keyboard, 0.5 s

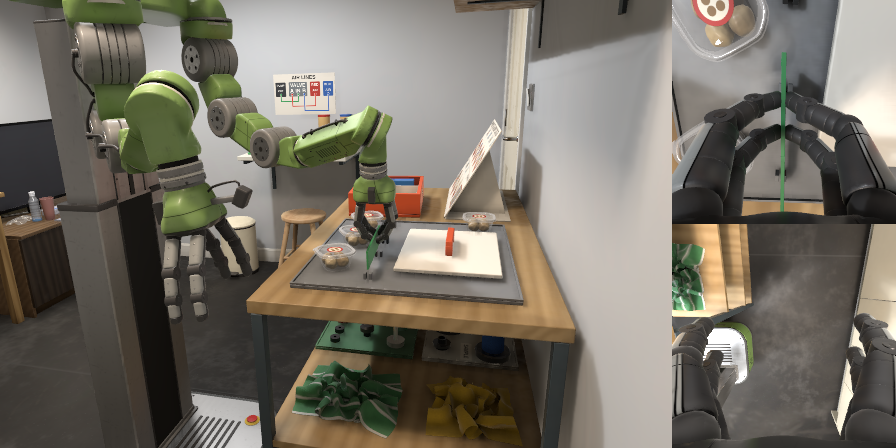R -180 273 633, 17 98 -4, -21 0 -98, 126, tips 18 -74 147, 18 74 147, -18 74 147, -18 -74 147. L 83 342 1076, 5 98 20, 98 0 -22, 0, tips 18 6 146, 18 -7 145, -18 -7 146, -18 6 145. Base. Camera 412, -1 28 96, 100 3 0

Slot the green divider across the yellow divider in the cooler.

L> d9 r37 w111 q17
